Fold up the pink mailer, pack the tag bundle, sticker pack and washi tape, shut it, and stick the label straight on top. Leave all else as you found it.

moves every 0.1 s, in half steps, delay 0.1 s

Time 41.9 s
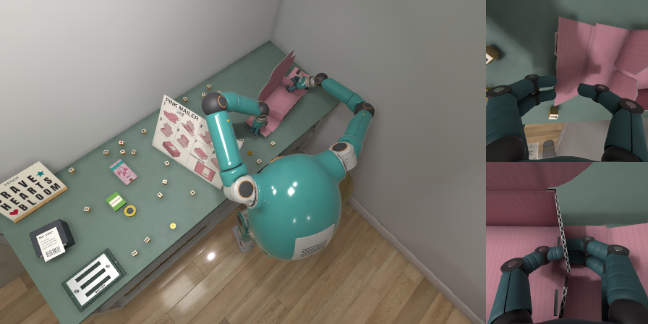C565 R609829530443573538555500584000t500490628i512505628m488506631e683769448 L563817448514597522554474580028t500523630i512478631m488477631e501717406

hold
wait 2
R493528505 L499502504
R489528506498500500500 L497502505 B500500498
R481528507 L492502503500498500500 B499501495
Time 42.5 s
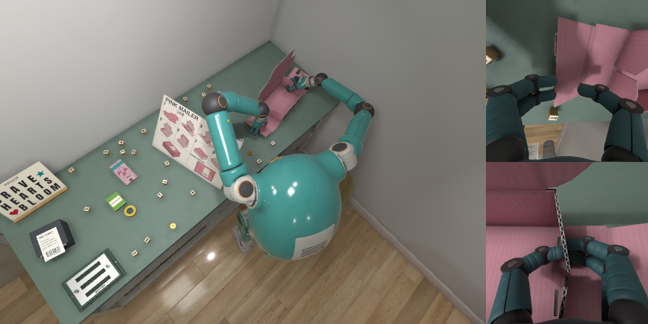C565 R609829530443573538555500584000t500490628i512505628m488506631e683769448 L563817448514597522554474580028t500523630i512478631m488477631e501717407

R475528510498498500500 L488502504500496500500 B499501492
R469528508500496498500 L484502502500496498500 B499501490
R463528511500496498500 L482502502498496498500 B499502488
R459528512500496500500 L482502502498494500500 B498502486
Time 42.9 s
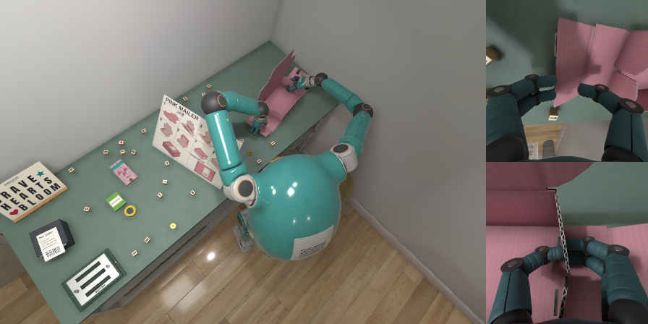C565 R609829530443573537555500584000t500490628i512505628m488506631e682770447 L562817448515596522553474580028t500523630i512478631m488477631e500717407

R453528513498496500500 L478502501500492500500 B498502484
R447528513498494500500e452516521 L476502501500492500500 B498502482
R446528516500492500500 L474502502500492500500 B498502480
R442528516500492500500 L472504500498492500500 B498503479
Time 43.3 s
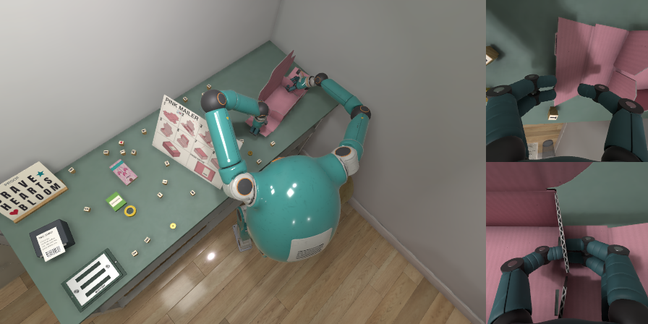C565 R609829530443573537555500584000t500490628i512505628m488506631e679772445 L563817448515596522553474581028t500523630i512478631m488477631e500716409

R439528514500494498500 L470504500498492500500 B498503479
R437528515500492498500 L470502502500492500500 B498503478
R436528517498492500500 L470502502500490500500 B498503477
R436528517498492500500 L470502500500490500500 B497503477
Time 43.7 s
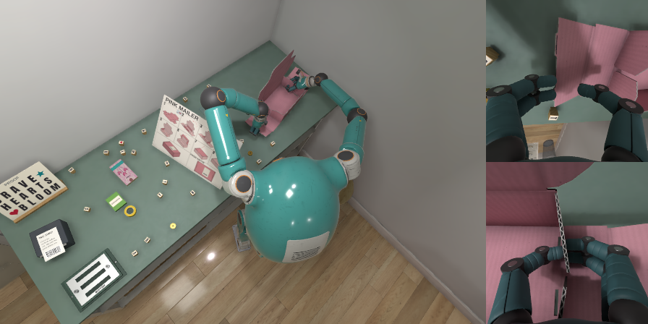C565 R609829530443573537555500584000t500490628i512505628m488506631e675774443 L562817448515597522553474580028t500523630i512478631m488477631e500715412

R436528517500492500500 L470502500500492500500 B497503478
R438528517500492500500 L470502502500492500500e486494490 B498503478
R439528514500492498500 L472502502498492500500e488492489 B498502479
R444528516500494498500 L474502502498492500500 B498502480
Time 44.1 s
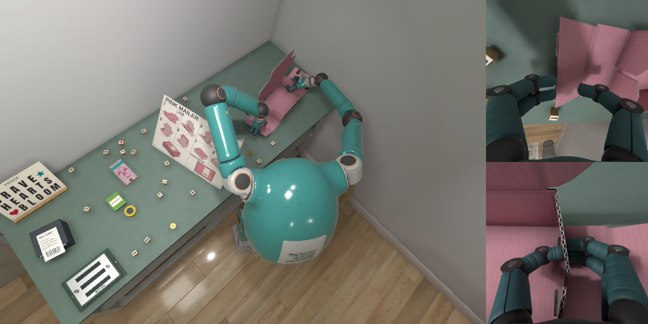C565 R609829530443573537555500584000t500490628i512505628m488506631e669776440 L562817448515596522553474580028t500523630i512478631m488477631e499714414

R447528513500494500500 L476502501500492500500 B498502481
R451528513500494500500 L476502501500492500500 B498502483
R455528512498496500500 L478504503500494500500 B498502484
R461528511498496500500 L482502502500496500500 B499502486
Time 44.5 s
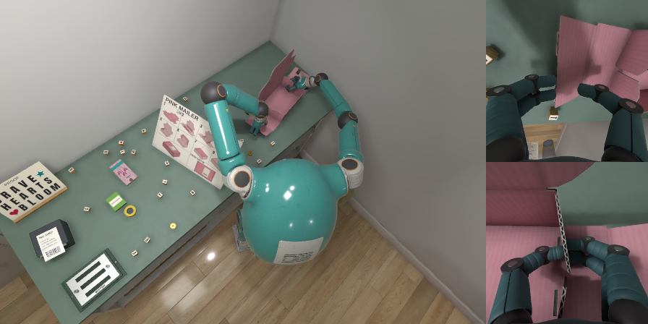C565 R609829530443573537555500584000t500490628i512505628m488506631e663776438 L562817448515597522553474581028t500523630i512478631m488477631e500713416

R467528511 L486502502498496500500 B499502489
R473528508500498498500 L488502504498496500500 B499501492
R479528507 L492502503 B499501494
R485528506500500500500 L494502503500498500500 B500500496
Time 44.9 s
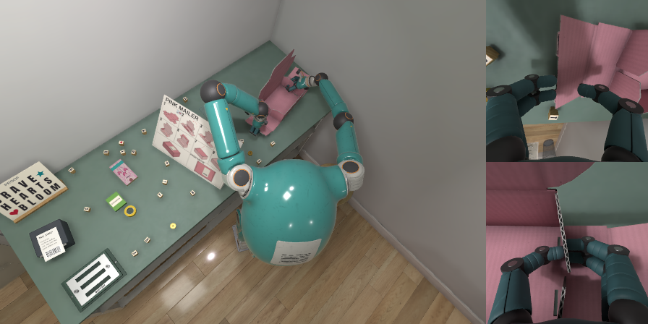C565 R609829530443573537555500584000t500490628i512505628m488506631e658775436 L562817448515597521553474580028t500523630i512478631m488477631e499713417

hold
hold
hold
hold
R498496502500500500500 L497502505
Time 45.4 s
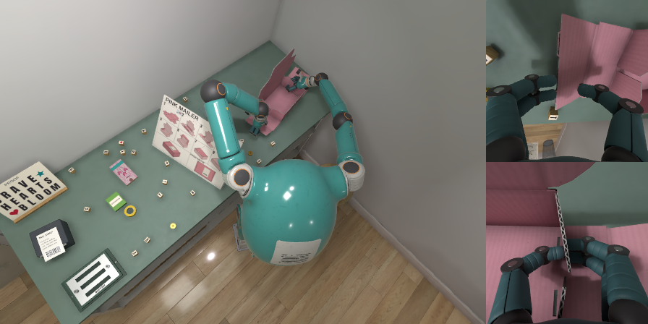C565 R609829530443573537555500584000t500489628i512505628m488506631e656775436 L563817448515597521553474581028t500523630i512478631m488477631e499713418

R498490502 L492502503500502500500
R498494498500508500500 L490500501500504500500
R494500487500514500500t500517488i500487492m500488492 L490500499500506500500
R494504489 L488502498500506500500
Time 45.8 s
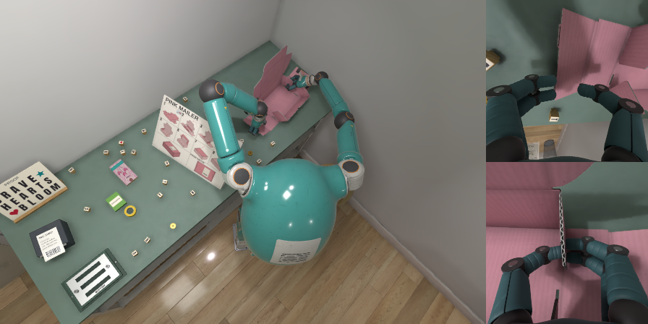C565 R608827530444573538556500583000t500490629i512505629m488505630e660775436 L561817448515597521554474580028t500523630i512478631m488477631e498713417

R497510494 L488502498
R500514498 L490502499500504500500
R500516498 L492502501
hold
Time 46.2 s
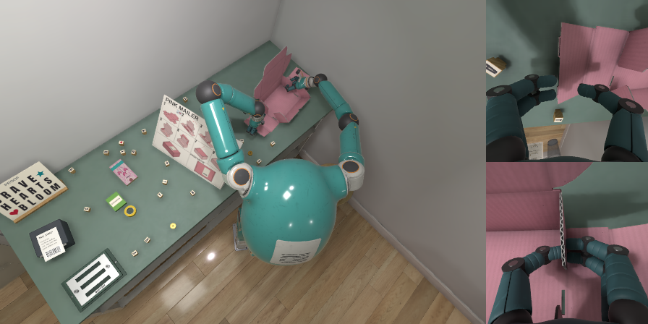C565 R608827529445573541559500580000t500490629i512505630m488505630e664775435 L559817448516596521557474577028t500523630i512478631m488477631e495713416

hold
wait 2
L500502500
Ri500486490m500488492
hold
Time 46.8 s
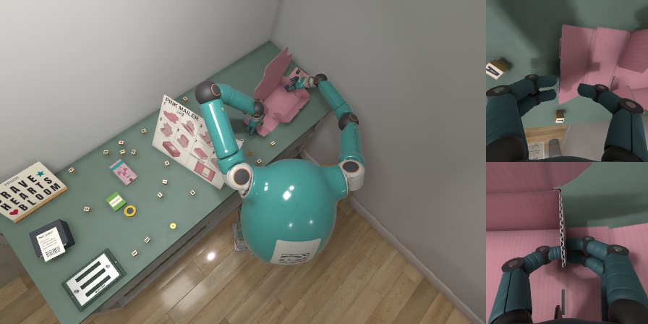C565 R608828529445573541560500580000t500490629i512505629m488505631e664775435 L558817448516596521558474577028t500523630i512478631m488477631e494714416

L500500500
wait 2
R500504500 L510488511496500503500
R500494500 L523472521495500507500
R500486500500502502500 L541454533493502511500
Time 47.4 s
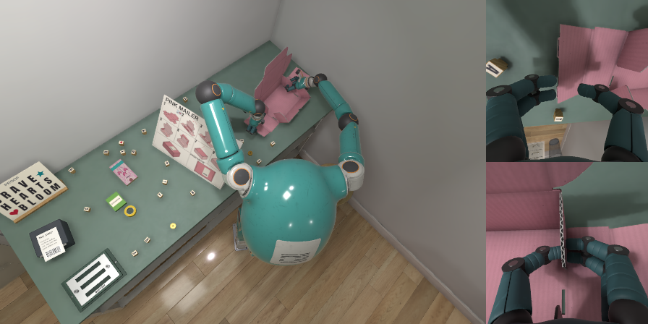C565 R608827529446574540559500580000t500490629i512505629m488505631e664775435 L559816449515597519558476578028t500523630i512478631m488477631e495713416

R500482500500504502500t500517487m500489493 L554444541492502513500
R498486502 L569454545490500514500
R497492505502502502500 L579474548488500516500
R493492507503500504500 L585488547488502516500
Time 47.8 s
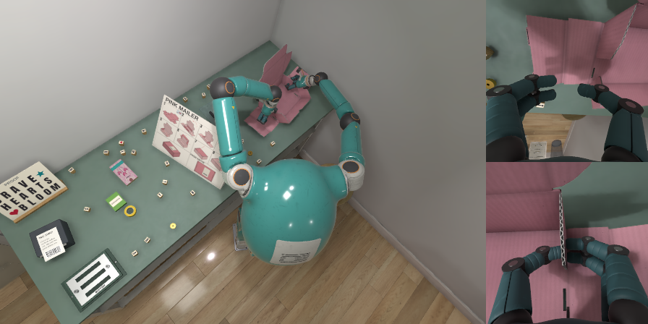C565 R608824529446573541561500579000t500490629i512505629m488505630e665774435 L572805458505599512560487579028t500523630i512478631m488477631e508712420

R493490507503500506500 L585494545490502514500
R493488505 L565500535493500511500
R492492503 L546500526497500506500
R494496503500500502500 L522500513
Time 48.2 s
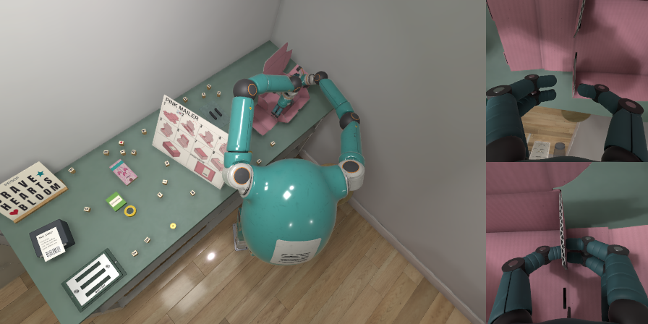C565 R606822530444571543561500579000t500490629i512505629m488505630e664773435 L589804466495600505562500579028t500523630i512478631m488477631e530719426

L507500505
R500500498500500502500m500489495
hold
R500502500
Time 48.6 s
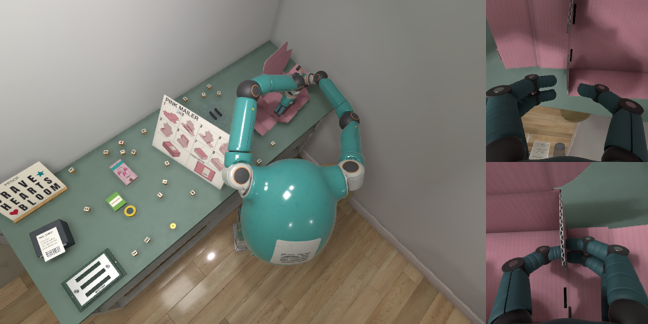C565 R606821531444571543561500579000t500490629i512505629m488505631e664773435 L590804467495600505562500578028t500523630i512478631m488477631e533721427

hold
Ri500485489
hold
hold
L500498498
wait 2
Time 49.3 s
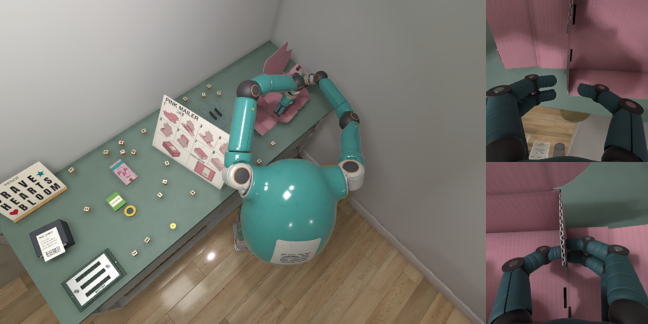C565 R606822531444571543561500579000t500490629i512505629m488505631e664773435 L590804467495600505562499578028t500523630i512478631m488477631e533721427

L500502500
Le506494497
hold
hold
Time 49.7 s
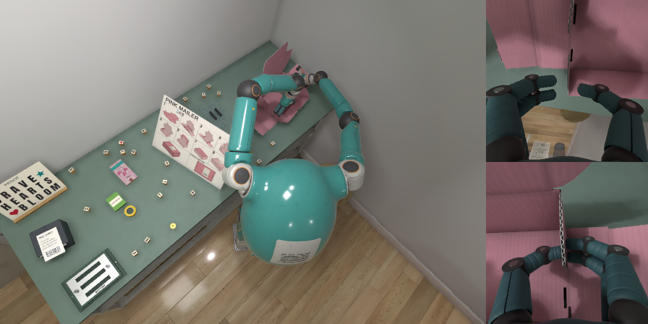C565 R606821531444571543561500579000t500490629i512505629m488505631e664773435 L590804467495600505562499578028t500523630i512478631m488477631e534720426

L498512502505500509500
Rt500517486i500485488m500490495 L497520505512500516500
L498526502517500522500
L498532502520500526500
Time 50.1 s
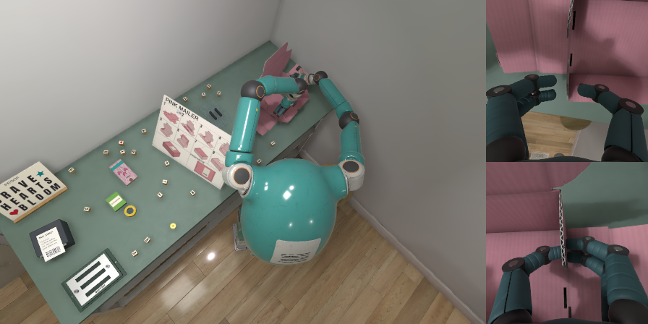C565 R606822531444571543561500579000t500490629i512505629m488505631e664773435 L590807468487598511562500578028t500523630i512478631m488477631e537720426

L499534504520500526500
L497534505520500526500
L497534505520500526500
L497532505520500526500
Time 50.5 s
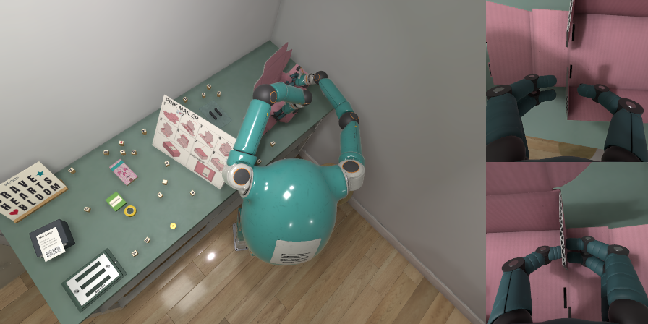C565 R606822531444571543561500579000t500490629i512505629m488505631e664773435 L589814469468591525562500579028t500523630i512478631m488477631e550721424

L497528505517502524500
L499524504515502518500
L498514502510500511500
hold
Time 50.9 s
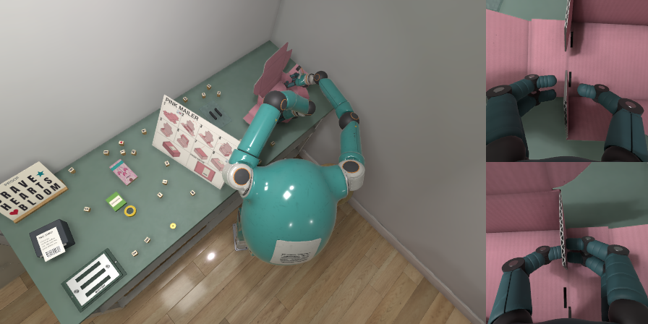C565 R606822531444571543561500579000t500490629i512505629m488505631e664773435 L588820470454581536562500578028t500523630i512478631m488477631e561727421

Ri500484488m500491496
Lt500494500i500504500m500504500
Lt500493500i500505500m500505500
Li500505500m500505500
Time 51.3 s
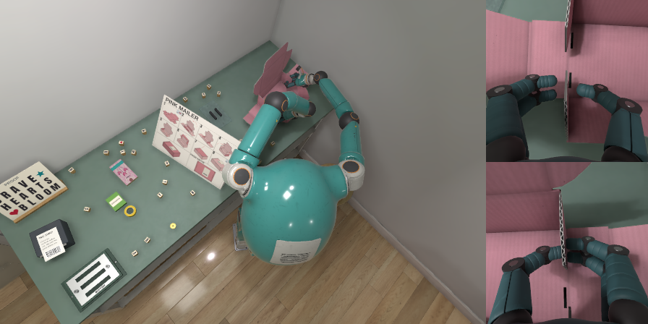C565 R606822531444571543561500579000t500490629i512505629m488505631e664773435 L588820470454581537562500578024t500520630i512480631m488479631e562727421

Lt500497500i500505500m500505500
Lt500498500i500505500m500505500
Lt500498500i500505500m500505500
Lt500497500i500505500m500505500
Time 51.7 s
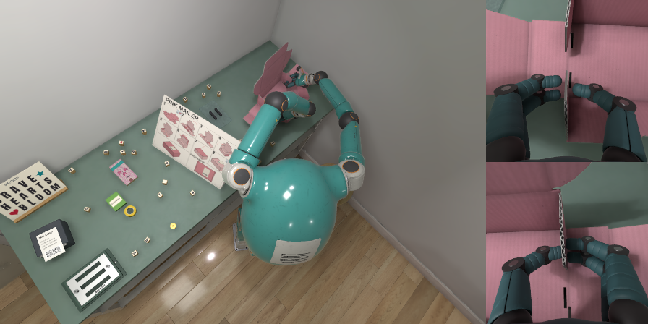C565 R606822531444571543561500579000t500490629i512505629m488505631e664773435 L588820470454581537562500578013t500516630i512486631m488485631e562727421

Lt500497500i500505500m500505500
Lt500496500i500505500m500505500
Lt500496500i500505500m500505500
Lt500496500i500505500m500505500
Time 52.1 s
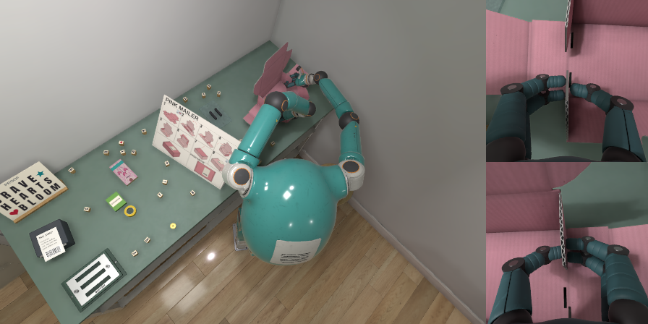C565 R606822531444571543561500579000t500490629i512505629m488505631e664773435 L588820470454581536562500578004t500512630i512491631m488491631e562727421

Lt500498500i500501500m500504500
Lt500495496i500505497m500504497
L500500500t500488491i500510493m500508494
L500500500500500498500t500484487i500514490m500512491
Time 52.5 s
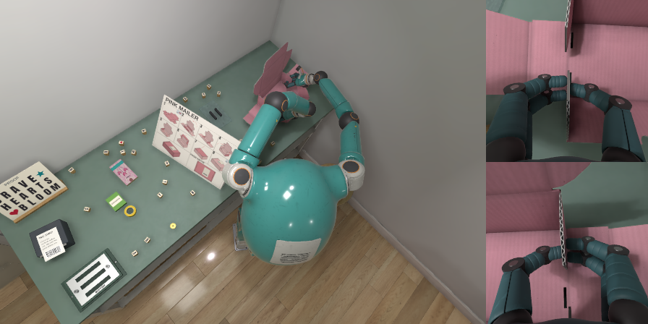C565 R606822531444571543561500579000t500490629i512505629m488505631e664773435 L588820470454581536562500578000t500510629i512494631m488494630e562727421

Ri500484487m500492497 L499502504495500495500
L495504509493500491500t500484488i500514491m500513492
R500502500 L493506509490500489500i500514492
L493506507490500487500
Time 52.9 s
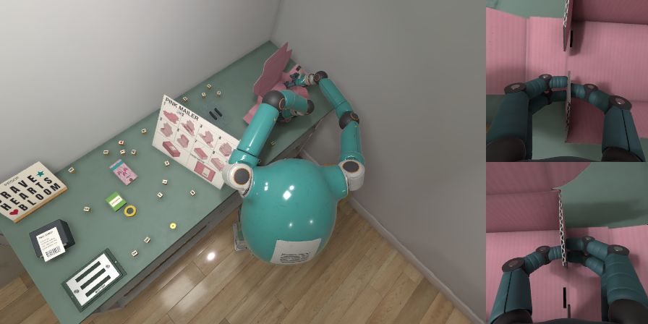C565 R606822531444571543561500579000t500490629i512505629m488505631e664773435 L587820471458584533562500578000t500509629i512495630m488494630e560727422

L495508507490498487500
R500502500 L497508506490498487500
R500504500500498500500 L497510506490498485500
R500504500500496500500 L499512506490496483500
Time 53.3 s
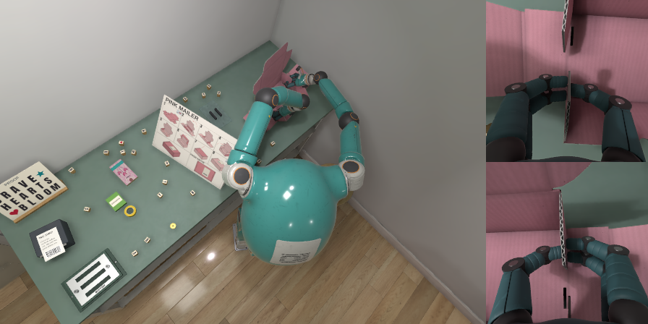C565 R606822530444571543561500579000t500490629i512505629m488505631e663773435 L586821472466590526562501579000t500509629i512495630m488494630e553727425

R502502500500496502500 L501514504488494484500
R500504500500496502500 L503516504487494482500
R500512500500494500500 L503522504487494482500
R500518500500494500500 L503528504485494480500
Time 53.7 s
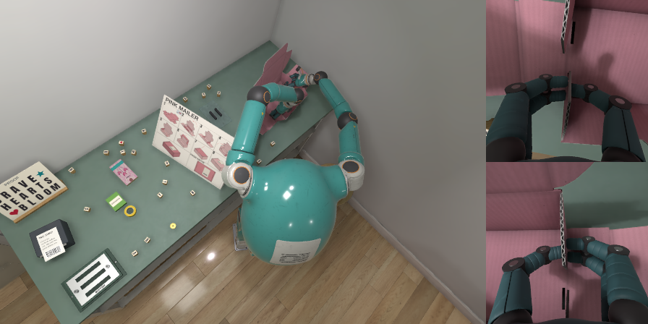C565 R606823531443571541559500581000t500491629i512505630m488505631e662774435 L585822473477596517559500581000t500509629i512495630m488493630e545729428

R500522498i500483486m500492497 L504532501485496480500
R500526498500496500500 L504534501485496480500
R500522498 L506530499485496478500
R502522498 L508530497485496480500
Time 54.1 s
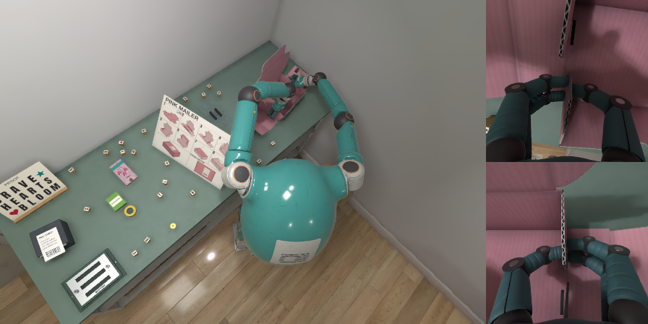C565 R605827531442572539557500582000t500491629i512506630m488505631e658775436 L584825475492600505557500582000t500509628i512495630m488492630e537734431

R502520498 L509530495490498487500
R504518497 L511530492
R504520497 L513532490
R504522497 L513532490
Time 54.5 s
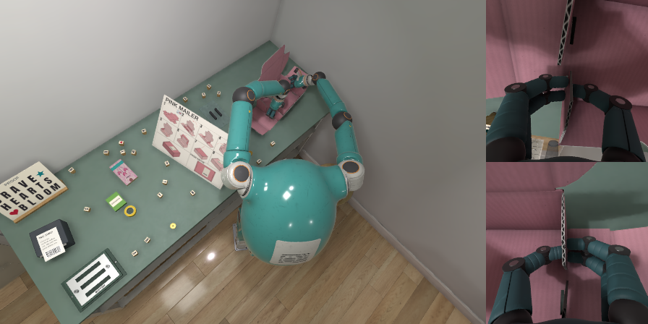C565 R605827531444573539557500582000t500491628i512506629m488505631e656775436 L584826475500600501557499582000t500509628i512495630m488492630e531737432

R503526495 L515532490
R502524498
R502520500 L512514496
R502522500
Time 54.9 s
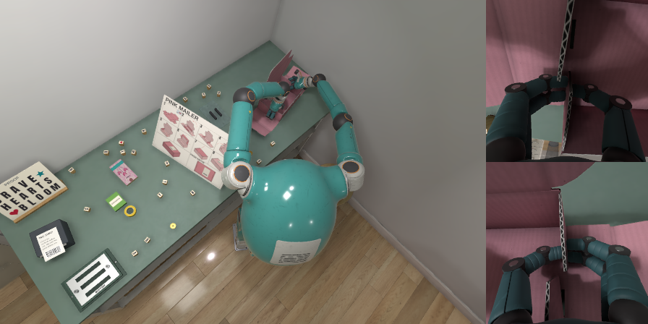C565 R605829530442571539556500583000t500491628i512506628m488506632e657777436 L584829474500600500557500582000t500509628i512495630m488493629e532739432

R502524500
hold
hold
R502512500
R502502500
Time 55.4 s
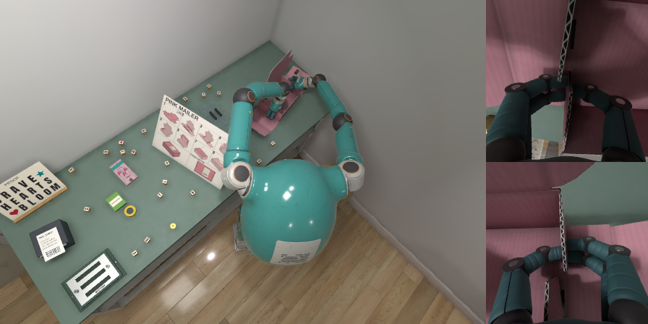C565 R605829530442571540556500583000t500491628i512506628m488506632e657777435 L584829474500600500557500582000t500509628i512495630m488493629e532739432

R502496498500504502500
R500492498502506500500 L509512495
R502494498502504500500
R500498498
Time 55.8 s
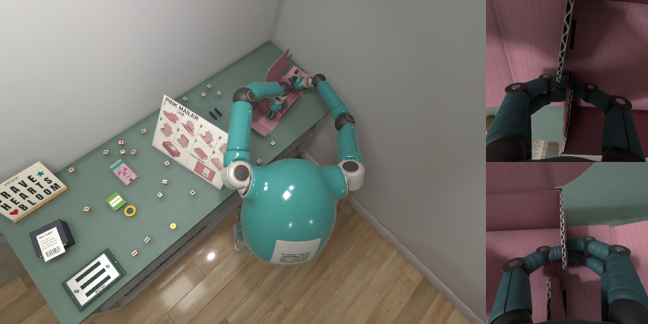C565 R605828530443572541558499581000t500491628i512506629m488506632e660777435 L584829475500600500557500582000t500509628i512495630m488493629e531739432

R502506500
R500510500
R500516498
R500522498
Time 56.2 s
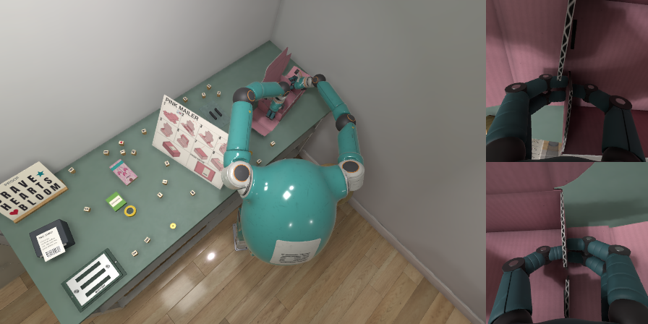C565 R605828530444571542559499581000t500491628i512506629m488506632e661777435 L584829475500600500557500582000t500509628i512495630m488493629e532739432

R500526500
R500530500
R498530498t500515489i500486493m500486489
hold
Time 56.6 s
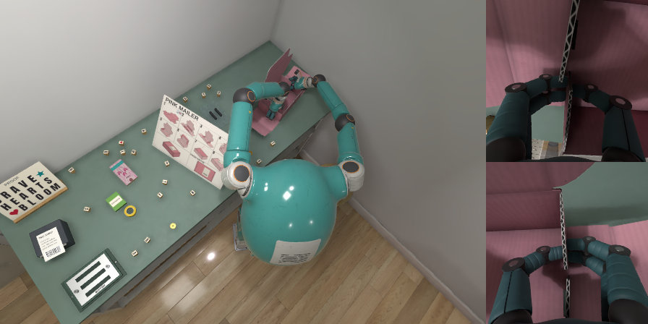C565 R606829530444572542559499581000t500491628i512506628m488506632e660777435 L584829474500600500556500583000t500509628i512495631m488493629e532739432

hold
L510506497500502500500
L508502497
L506498497500504502500
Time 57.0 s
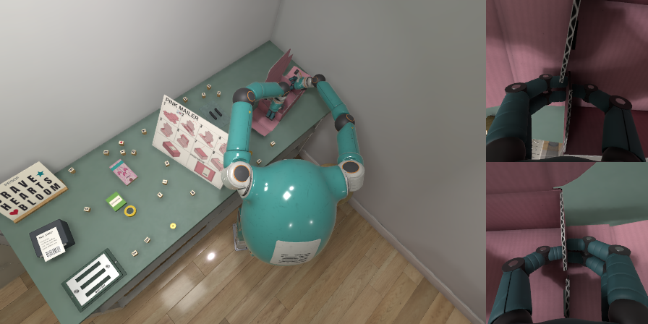C565 R606829530444572541559499581000t500491628i512506628m488505631e660777435 L584829474501600500557500582000t500509628i512495631m488494629e531739432

L506496497500504502500t500488492i500511493m500510495
L504496499t500496497i500504497m500503498
Lt500501500i500499500m500499500
Lt500502500i500498500m500497500
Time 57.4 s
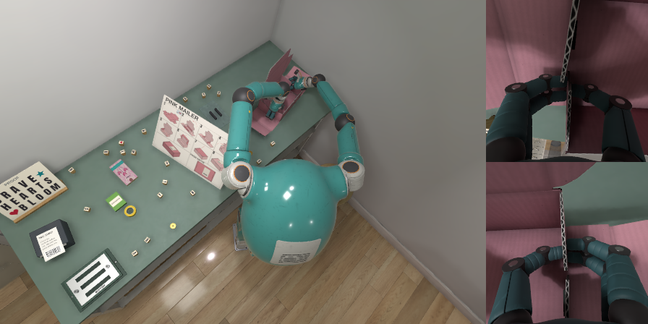C565 R606829530444572541559499581000t500491628i512506628m488505631e660777435 L584828474500600500559500581000t500509629i512494631m488494629e531739432

Lt500503500i500497500m500496500
Lt500504500i500496499m500495500
Lt500512500i500486499m500488500
Lt500510501m500488501
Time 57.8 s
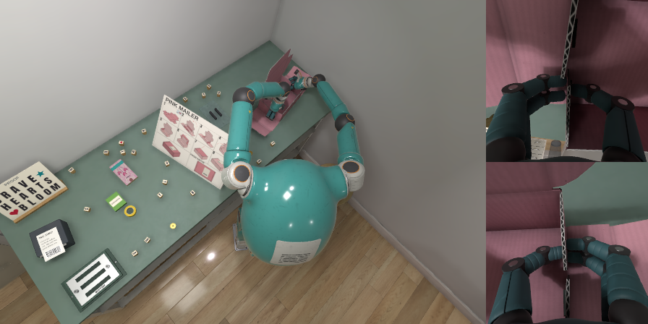C565 R606829530444572541559499581000t500491628i512506628m488505631e660777435 L585828474500600500559500581005t500513629i512491631m488491629e531738432

hold
Lm500495501
Lt500501500
hold
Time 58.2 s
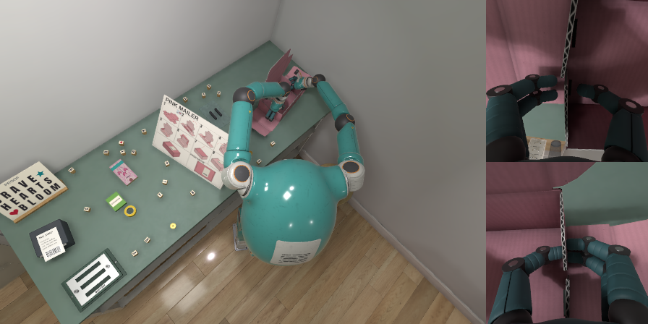C565 R606829530444572541559499581000t500491628i512506628m488505631e660777435 L585828474500600500559500581027t500523630i512478631m488479630e531738432

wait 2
L500500502
L502484502501502504500
L504464501503502506500
L508444499505500509500
